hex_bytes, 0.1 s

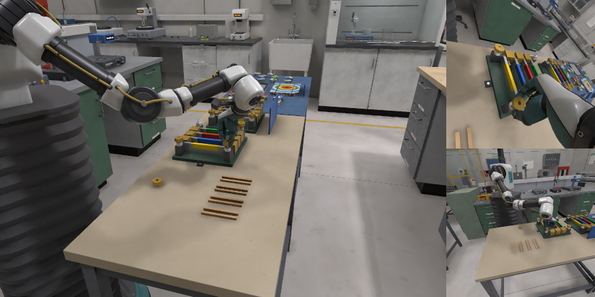R 8 440 989, -1 100 0, -48 0 88, 25, tips 15 24 125, 21 65 126, 4 64 125, -12 58 122, -28 60 109. Base. Camera 1381, -1 43 90, 100 1 0

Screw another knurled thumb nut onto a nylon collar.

7FB8038117FE7F3900E53800800800800800800800800800800800800800800800800800800
